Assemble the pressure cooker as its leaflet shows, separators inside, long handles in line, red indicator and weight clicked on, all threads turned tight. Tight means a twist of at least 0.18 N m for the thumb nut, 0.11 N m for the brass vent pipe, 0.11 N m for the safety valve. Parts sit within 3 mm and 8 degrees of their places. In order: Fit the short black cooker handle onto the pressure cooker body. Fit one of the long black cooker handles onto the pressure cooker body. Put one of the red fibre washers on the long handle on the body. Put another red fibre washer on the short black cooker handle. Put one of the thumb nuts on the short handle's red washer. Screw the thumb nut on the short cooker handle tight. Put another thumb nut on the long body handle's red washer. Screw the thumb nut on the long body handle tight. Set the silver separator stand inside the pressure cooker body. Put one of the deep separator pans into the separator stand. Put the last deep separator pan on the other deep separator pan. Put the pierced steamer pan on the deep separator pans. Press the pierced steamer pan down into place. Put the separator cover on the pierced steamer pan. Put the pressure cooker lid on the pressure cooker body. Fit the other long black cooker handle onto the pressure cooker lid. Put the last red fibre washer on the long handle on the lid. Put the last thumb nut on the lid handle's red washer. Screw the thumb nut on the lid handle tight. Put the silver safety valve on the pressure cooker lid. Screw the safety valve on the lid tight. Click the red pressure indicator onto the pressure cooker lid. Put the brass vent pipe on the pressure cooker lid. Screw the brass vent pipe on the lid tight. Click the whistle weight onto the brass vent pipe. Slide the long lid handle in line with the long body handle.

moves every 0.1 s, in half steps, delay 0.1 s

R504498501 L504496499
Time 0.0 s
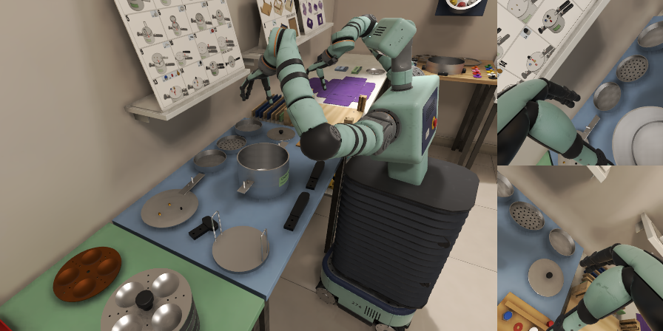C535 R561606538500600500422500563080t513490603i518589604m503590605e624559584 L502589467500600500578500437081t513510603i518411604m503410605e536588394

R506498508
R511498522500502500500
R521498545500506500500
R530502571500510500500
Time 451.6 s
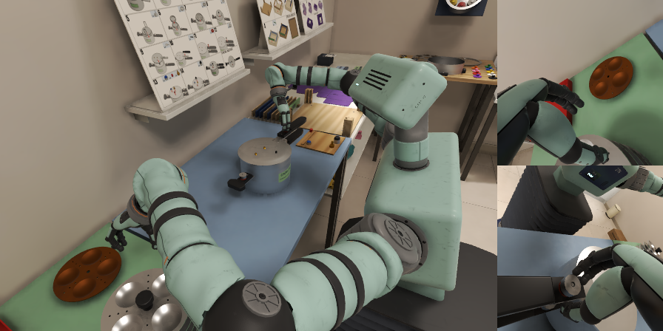C535 R528632505500600500508500400037t512516604i520567605m505564605e590591502 L432622353500600500599500490059t512496604i518425605m503424605e493577285

R503464497i500497500
R502460499
R502460499
R502474499
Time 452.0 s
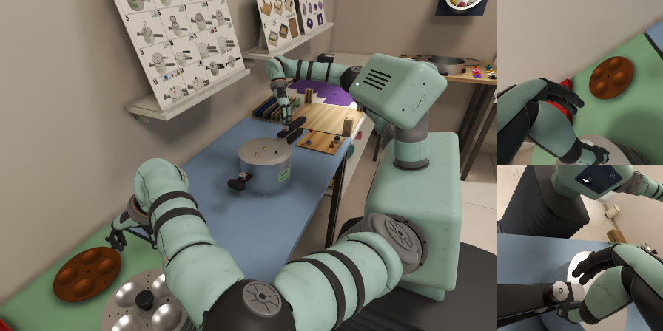C535 R528624505500600500509500400037t512515605i520564605m505564606e589588501 L432622353500600500599500490059t512496604i518425605m503424605e493577285

hold
hold
hold
hold
R516498496t500501500m500499500
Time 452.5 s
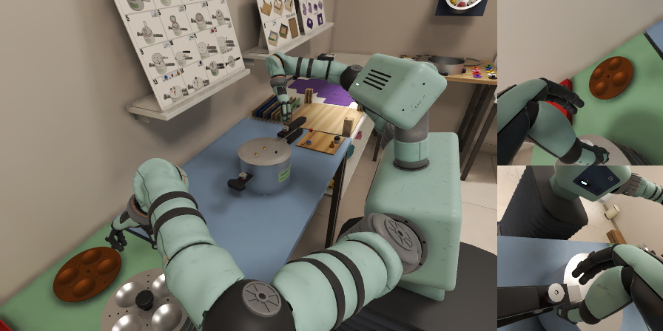C535 R528623505500600500509500400037t512515605i520564605m505564606e589587500 L432622353500600500599500490059t512496604i518425605m503424605e493577285

R535498495i500499500m500498500
R562500494
R582506496499498502500
R593514501
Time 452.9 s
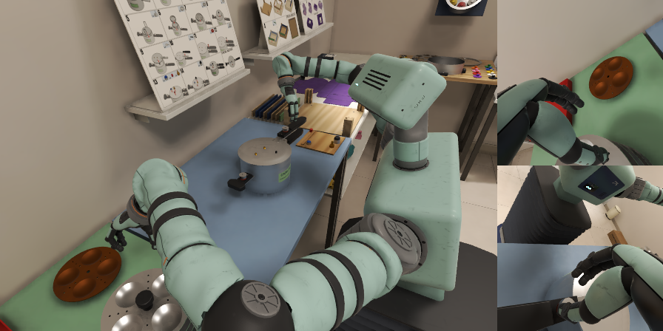C535 R540624505499600500509500400035t512516605i520563605m505563606e602588502 L432622353500600500599500490059t512496604i518425605m503424605e493577285

R595520510
R591526517
R587536524
R577544536
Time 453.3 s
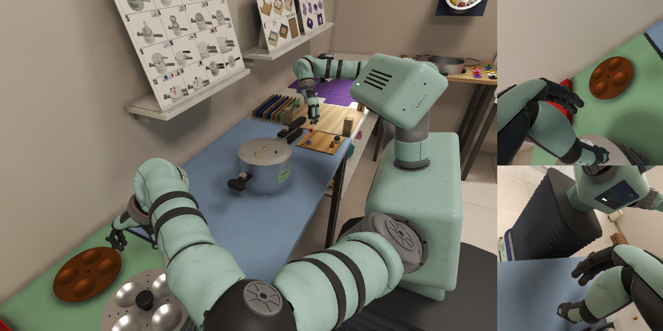C535 R560630508499600500509500400035t512516605i520563605m505562606e620588501 L432622353500600500599500490059t512496604i518425605m503424605e493577285

R564550545501500498500
R547558555
R529562562
R505560566
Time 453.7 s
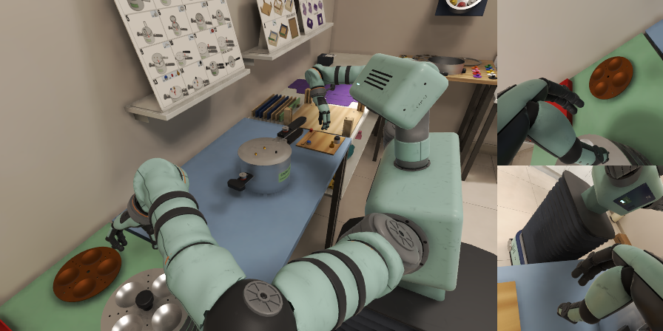C535 R570643521500600499509499400034t512516605i520563605m505562606e623591501 L432621353500600500599500490059t512496604i518425605m503424605e493577285

R483558568502498501500e427522517
R468550564e412526517
R458538553e410536510
R465524536
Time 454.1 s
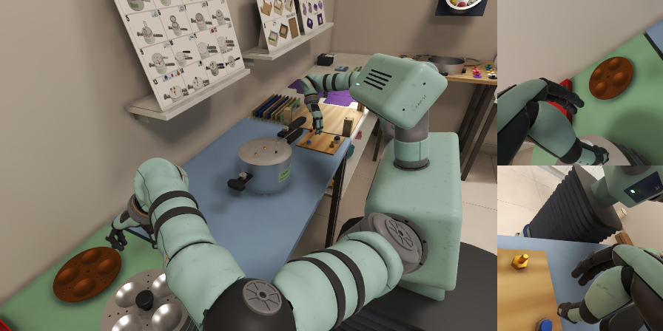C535 R565655535500600499510499401034t512516605i520563605m505562606e606598505 L432622353500600500599500490059t512496604i518425605m503424605e493577285

R478512521
R490502508
R496498499
hold
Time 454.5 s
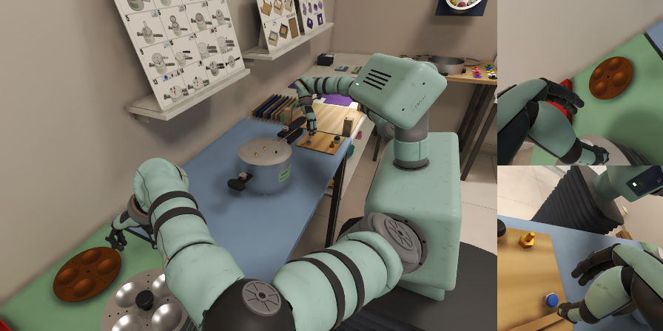C535 R561657538500600500510500401034t512516605i520563605m505562606e599600505 L432621353500600500599500490059t512496604i518425605m503424605e493577285

hold
hold
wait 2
R499496496
hold
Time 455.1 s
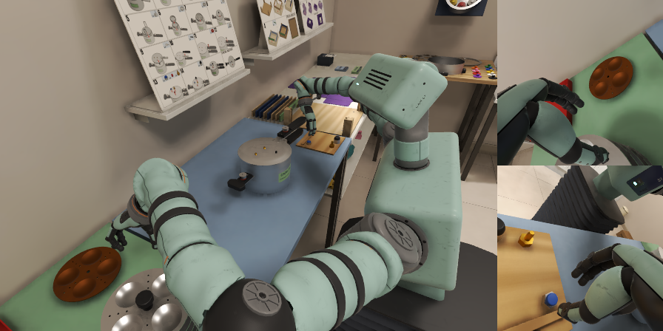C535 R561657538500600500510500401034t512516605i520563605m505562606e599600505 L432622353500600500599500490059t512496604i518425605m503424605e493577285

hold
hold
R503516497500498500500t500501500m500499500
R503536497t501506499i499498500m500497499
R504544499500498500500t500503500i500498500m500497500
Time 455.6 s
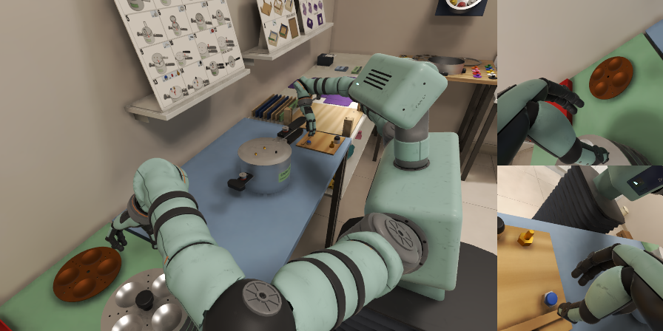C535 R561662537500600500511500401033t513517605i520563605m505562605e599602505 L432622353500600500599500490059t512496604i518425605m503424605e493577285

R504540499500496500500t500503500
R503528497t500506499i500497499m500496499
R503516497t499500500i500498500m500500499
R501510496t500499500m500501500
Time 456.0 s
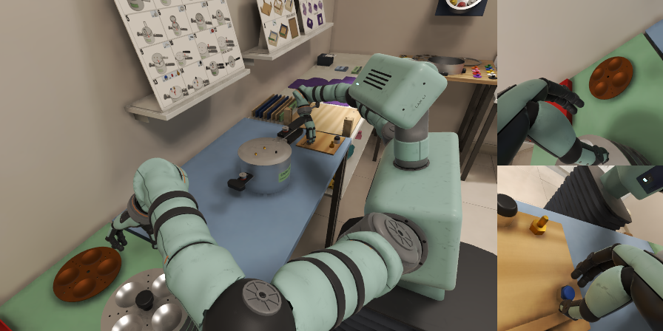C535 R561669538500600499513499401025t513521604i520560605m505558605e597606505 L432622353500600500599500490059t512496604i518425605m503424605e493577285

R501510496
hold
hold
R501500498t499497500
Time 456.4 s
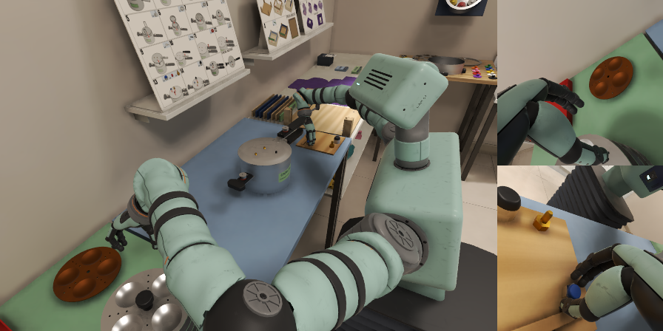C535 R561671537500600500513500401026t514521604i520559605m505560605e597607505 L432622353500600500599500490059t512496604i518425605m503424605e493577285

Rt499503500i500495500m500495500
hold
Ri500495500m500495500
Rt499503500i500495500m500495500
Rt499499500i500499500m500499500
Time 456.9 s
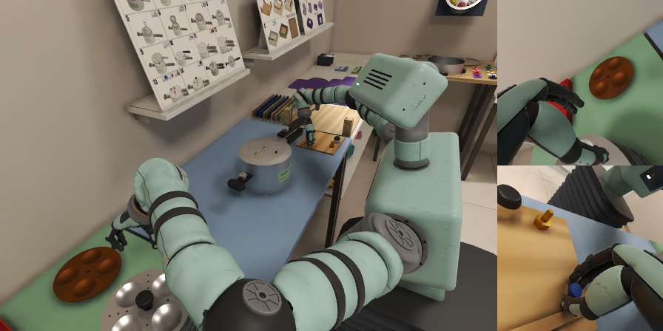C535 R561671537500600500513500401019t514523604i520554606m505555606e597607505 L432622353500600500599500490059t512496604i518425605m503424605e493577285

Rt500504499i499498499m500498499
Rt500509498i499497499m500496498
Rt500512497i499495499m500495498
R502492499t500509498i500496499
R503484497t500507498
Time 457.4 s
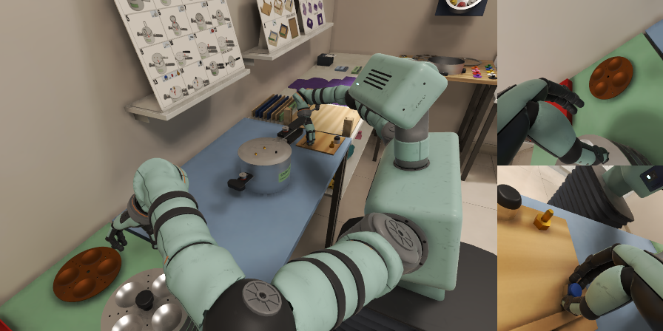C535 R561670538500600500513500401017t513525604i520554605m505555605e597607505 L432622353500600500599500490059t512496604i518425605m503424605e493577285

R501474496
R501466496i499496499
R503460497
R502458499
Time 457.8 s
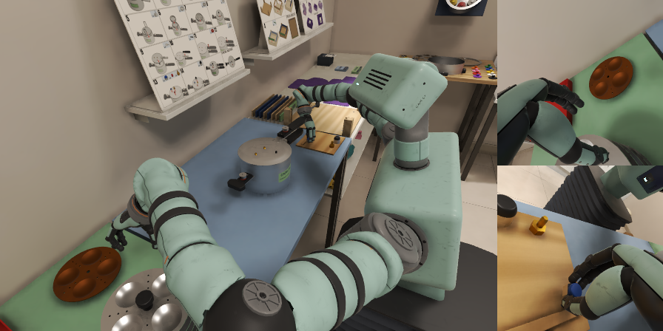C535 R561665537500600500513500401017t513524604i520554605m505555605e599603505 L432621353500600500599500490059t512496604i518425605m503424605e493577285

R501468496
R501484496
hold
hold
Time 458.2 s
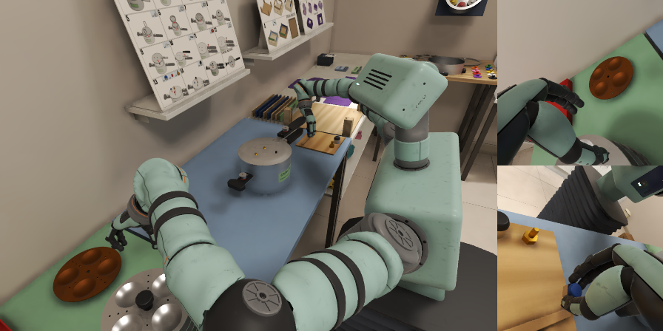C535 R561660537500600500513500401017t513524604i520554605m505555605e599602505 L432622353500600500599500490059t512496604i518425605m503424605e493577285

hold
hold
R507488491500490500500
R510476486500478500500
R515460475502460501500
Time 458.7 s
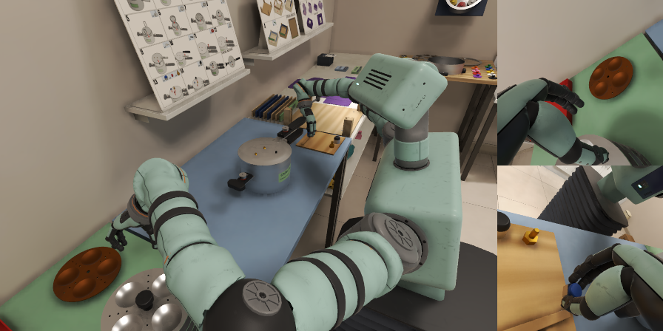C535 R562659537500600500518500402017t513524604i520554605m505555605e600599505 L432622353500600500599500490059t512496604i518425605m503424605e493577285

R520446464502442501500
R520438458500432500500t501509498
R517436453499430498500t501510497i499495498m500495498
R512440447499430498500t501512497m500494498
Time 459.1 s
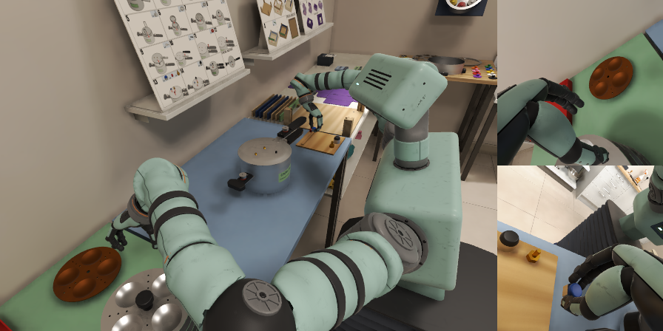C535 R566647529499600501559501419017t513524604i520554605m505555605e606588502 L432621353500600500599500490059t512496604i518425605m503424605e493577285

R505444443498428499500
R498448439500428500500t501511497i499495499
R489452435501428498500
R481458435499430498500
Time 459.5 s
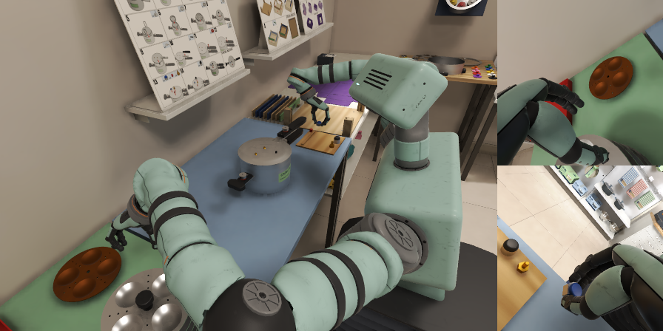C535 R566636517499600501592501462017t514525604i520554605m506554605e611579499 L432622353500600500599500490059t512496604i518425605m503424605e493577285

R474464435498430499500
R468472435498430499500
R464478436498430499500
R457482438500430500500
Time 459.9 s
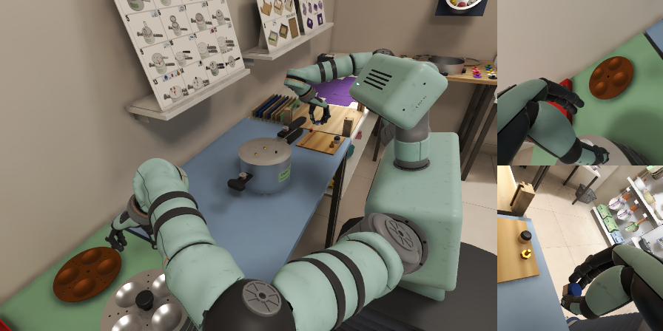C535 R559629503500600500599500516017t514525604i520554605m506554605e607572496 L432622353500600500599500490059t512496604i518425605m503424605e493577285

R452486441500430500500
R449490444498430499500
R446494448498430499500
R443496451498430501500
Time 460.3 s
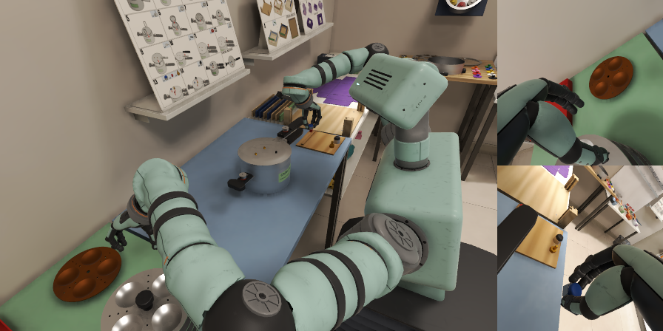C535 R548627490500600501576499565017t514525604i520554605m506554605e598567493 L432622353500600500599500490059t512496604i518425605m503424605e493577285

R442498455498430501500
R439500458499430502500
R436500460499428502500
R435500464498428501500
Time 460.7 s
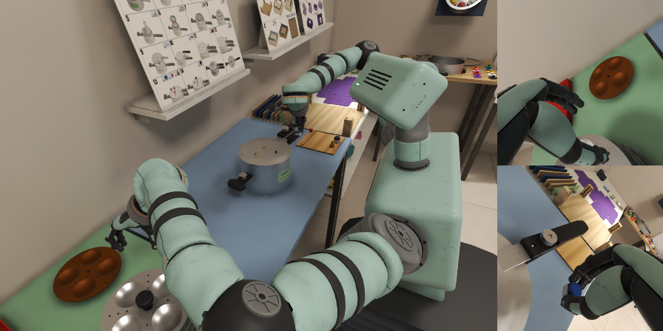C535 R532628479501600501524499597017t514525604i520554605m506554605e589565490 L432622353500600500599500490059t512496604i518425605m503424605e493577285

R435502465498430501500
R434502469499430504500
R431502473499430504500
R430500476498430501500
